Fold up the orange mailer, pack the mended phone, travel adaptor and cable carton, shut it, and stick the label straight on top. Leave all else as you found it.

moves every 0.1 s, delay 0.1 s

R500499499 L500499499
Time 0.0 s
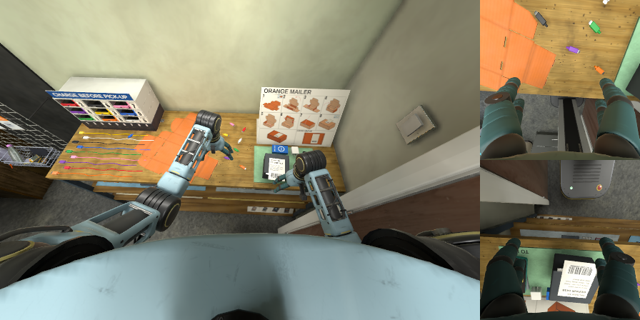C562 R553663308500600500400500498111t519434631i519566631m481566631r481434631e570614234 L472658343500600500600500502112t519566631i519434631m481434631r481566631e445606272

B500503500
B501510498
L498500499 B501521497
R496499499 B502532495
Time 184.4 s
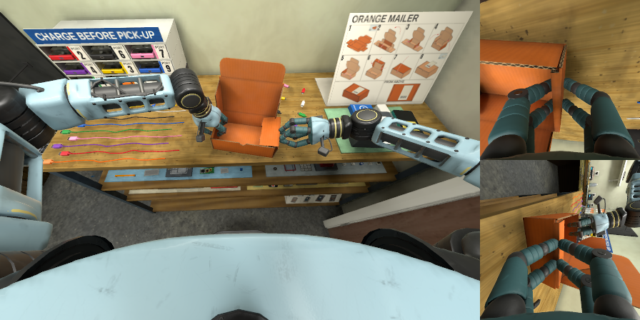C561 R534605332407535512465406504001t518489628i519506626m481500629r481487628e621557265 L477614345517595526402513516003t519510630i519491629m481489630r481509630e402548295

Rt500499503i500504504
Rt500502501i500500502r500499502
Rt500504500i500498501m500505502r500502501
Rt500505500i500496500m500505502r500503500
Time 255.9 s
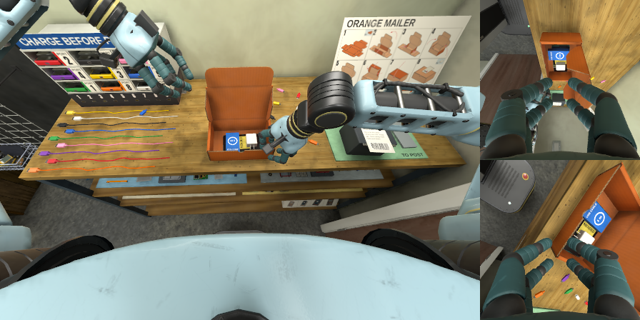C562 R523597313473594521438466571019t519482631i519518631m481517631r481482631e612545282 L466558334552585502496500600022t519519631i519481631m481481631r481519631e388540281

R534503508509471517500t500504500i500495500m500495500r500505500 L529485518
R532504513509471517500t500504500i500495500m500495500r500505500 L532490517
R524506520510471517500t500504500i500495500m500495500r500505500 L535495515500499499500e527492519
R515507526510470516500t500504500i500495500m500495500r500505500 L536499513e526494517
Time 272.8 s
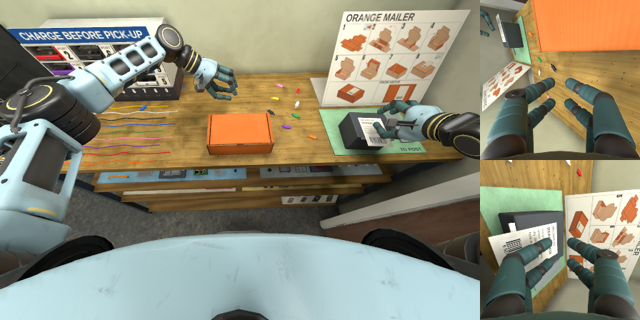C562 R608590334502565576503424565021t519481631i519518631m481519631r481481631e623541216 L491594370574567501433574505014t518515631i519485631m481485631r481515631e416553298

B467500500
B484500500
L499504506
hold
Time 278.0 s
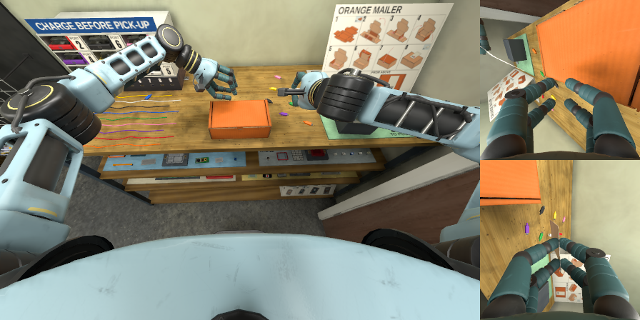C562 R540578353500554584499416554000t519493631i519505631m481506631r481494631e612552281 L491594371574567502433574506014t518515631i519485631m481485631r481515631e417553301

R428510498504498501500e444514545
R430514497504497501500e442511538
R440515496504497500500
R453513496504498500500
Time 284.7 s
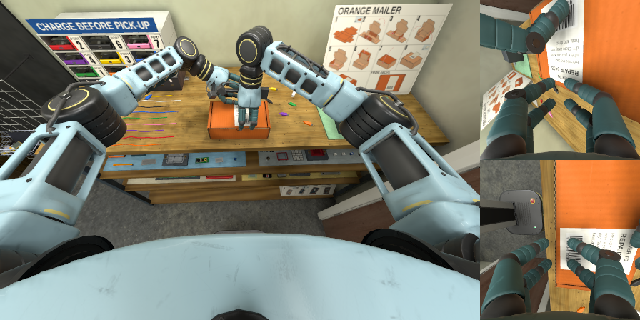C562 R504603343494599487496513599028t519476630i519521630m481521629r481478630e567563306 L499602373574567500433574506013t518514630i519485631m481485631r481515631e427557303

Lt500514504
Rm500507502
Rm500507502
R500504501499500498500 L494502501t500514503
R500504504498501495500 L487498504
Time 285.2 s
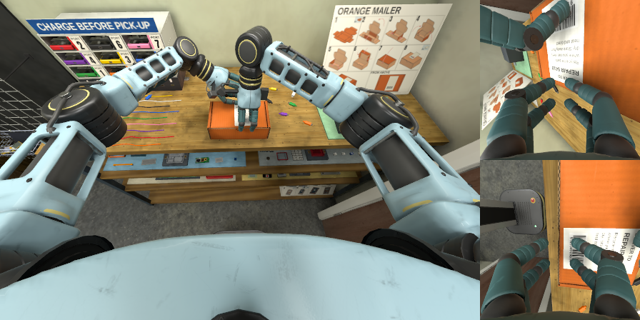C561 R504602342495599487496513599032t519476631i519524631m481524630r481476631e567563306 L499601374575567501433574506013t518514631i519485631m481485631r481515631e427557304

R499504512497501494500m500508503 L473493501t500515503
R499504523495501496500 L457488491
R500503532m500510503 L444484480t500510502
R500504537497500499500 L437482474t500504501e437492475
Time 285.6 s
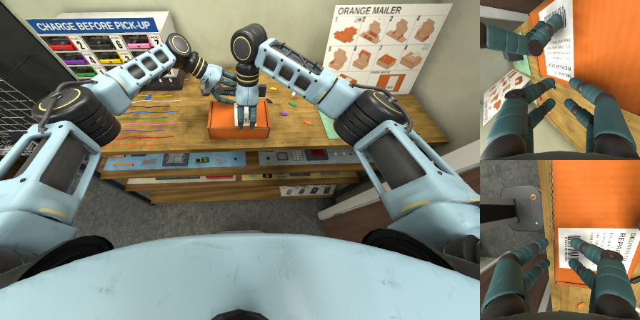C561 R504602345500599483498517599030t519476631i519523630m481521631r481476631e562560307 L492599374574567501433574506022t518523633i519485631m481485631r481515631e422556303

R500504538i500503501m500513503 L435481471t500493498e441491471
R500504537i500504501 L436481470t500488497e448491470
R502497529m500515502 L448484475e461493474
R503485517i500505501 L468490484t500494499
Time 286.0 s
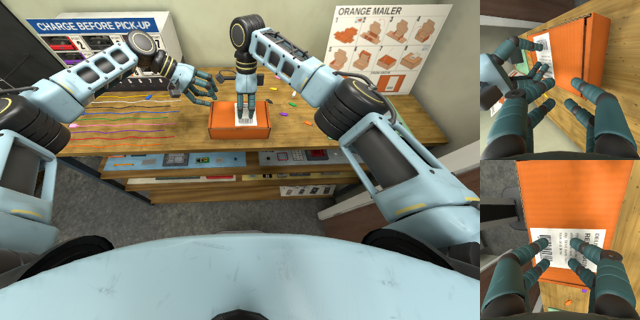C561 R503603358500598480498520598030t519476631i519522630m481520631r481476631e549554307 L471594365574567502433574506020t518521633i519485631m481485631r481515631e401554293

R508472505i500503501m500514502
R519463494i500500501m500502500 L498497496
R531464486i500499500m500493499
R542472480501500500500m500491498e563498506
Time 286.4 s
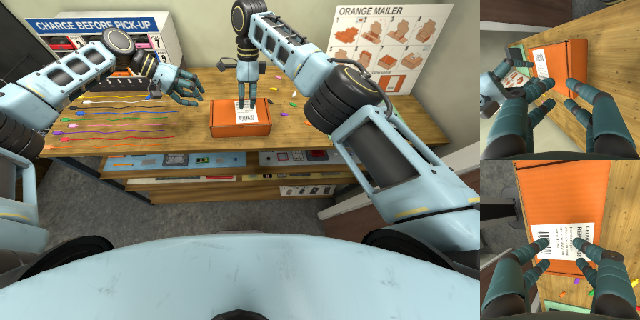C562 R505595361500598480498520598034t519476631i519526632m481534633r481476631e546549306 L463592361574567501433574506014t518515631i519485631m481485631r481515631e396553288

R548480477e568492500
R551486476m500496499e567484494 Le502499502
R548489476e557481491
R542492479e546485489 L500500499
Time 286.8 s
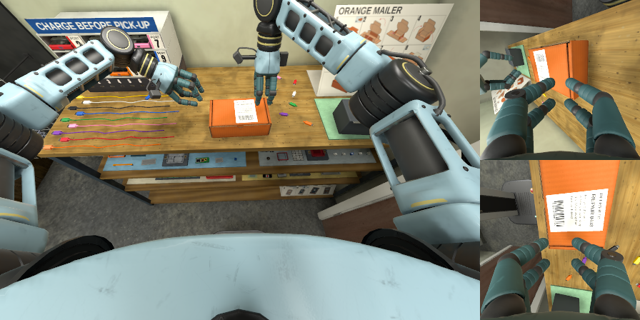C562 R519587355500598483498517598033t519476631i519525631m481526631r481476631e568547307 L463591360574567501433574506014t518515631i519485631m481485631r481515631e395552288

R530494485e530491491
R517497491
hold
hold
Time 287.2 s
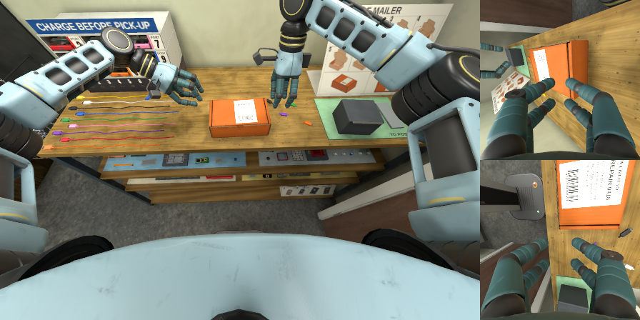C562 R530585350500598482498518598033t519476631i519525631m481525631r481476631e581543304 L463591361574567501433574506014t518515631i519485631m481485631r481515631e395552288

hold
hold
R506494498t500493500i500506499m500506500r500493500e500494500 L496494493t500505500i500494500m500494500r500506500
R512489497t500489500i500511499m500511500r500489500e506489497 L491488487t500511500i500489500m500489500r500511500
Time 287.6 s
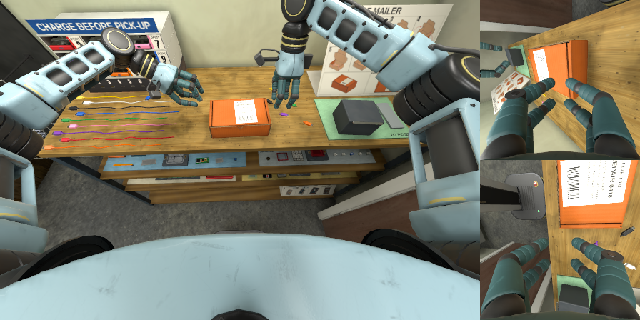C562 R531585350500598481498519598033t519476631i519525631m481525631r481476631e581543304 L463592361574567501433574506014t518515631i519485631m481485631r481515631e395552288

R519484497i500510500e511485494 L485482480
R522481495i500506500e513484493 L482478476
R524480495e513484492 L481477474
R524480496e512486492 L481478475
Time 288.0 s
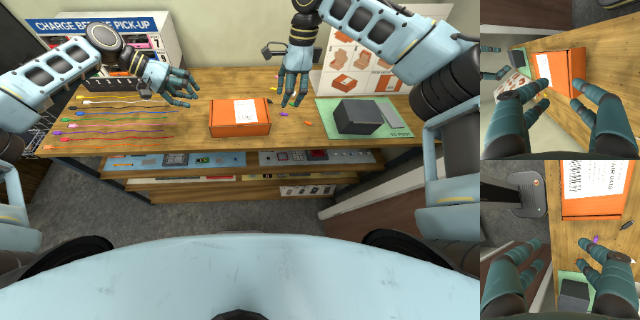C562 R536581349500598481498519598053t519465631i519535631m481534631r481466631e585538302 L458586355574567501433574506034t518526632i519475631m481475631r481525631e390550283

R522482496e510488493 L483480478
R517486497e507489494 L486484482
R511491497 L492490488
hold
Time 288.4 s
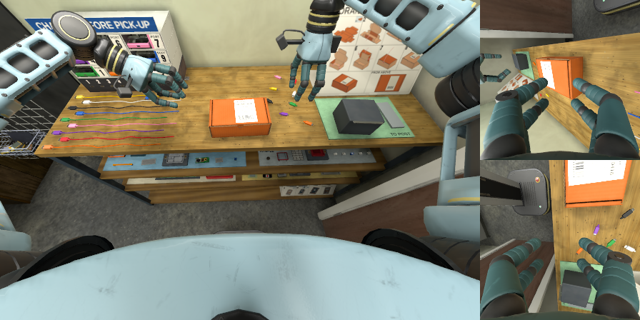C562 R543574348500598481498519598054t519465631i519535631m481535631r481465631e589534299 L452579348574567501433574506036t518526632i519474631m481474631r481526631e384548276

hold
hold
R501500499
hold
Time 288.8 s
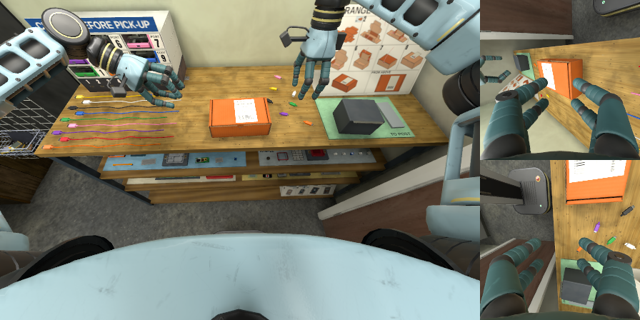C562 R544573348500598481498519598054t519465631i519535631m481535631r481465631e590533298 L451578347574567501433574506036t518526632i519474631m481474631r481526631e383548275

hold
hold
hold
hold
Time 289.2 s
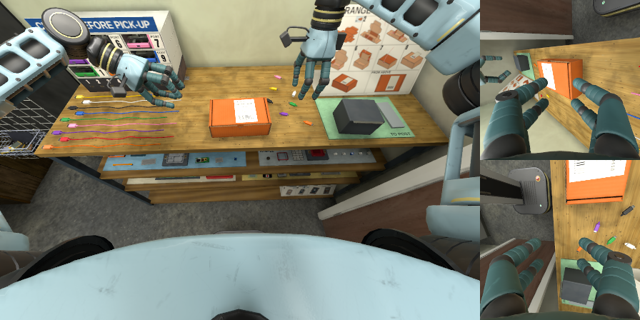C562 R544573348501598481498519598054t519465631i519535631m481535631r481465631e590533298 L451578347574567501433574506036t518526632i519474631m481474631r481526631e383548275

hold
hold
hold
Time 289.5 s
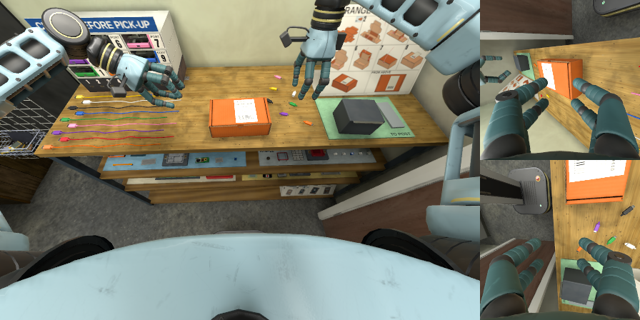C562 R544573348501598481498519598054t519465631i519535631m481535631r481465631e590533298 L451578347574567501433574506036t518526632i519474631m481474631r481526631e383548275

hold
L500499499
done
